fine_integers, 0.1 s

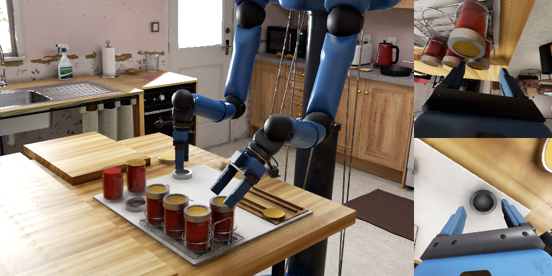R 487 -126 63, 2 0 -100, -75 -66 -2, 80. L 701 323 153, 65 -22 -73, 32 95 0, 76. Base. Camera 1488 1167 669, -62 -72 -30, -76 65 1
48683,-12609,6297,-28522,12885,-238,8033,70144,32288,15252,3835,23683,-1520,7613,0,0,0

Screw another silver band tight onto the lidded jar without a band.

48612,-12524,5863,-28621,12930,-18,8033,70168,32302,15219,3835,23686,-1523,7613,1,1,2
